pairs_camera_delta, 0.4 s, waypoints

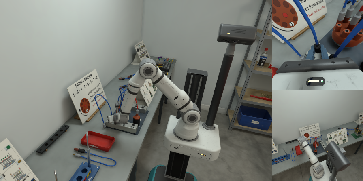R -182 205 1442, -42 13 90, 89 -15 44, 20. Base. Camera 1716, 6 -89 -45

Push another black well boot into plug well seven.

position x=+0 y=-1 z=+0 rotation rx=+0.0 ry=+0.0 rz=+0.1 grip=+15
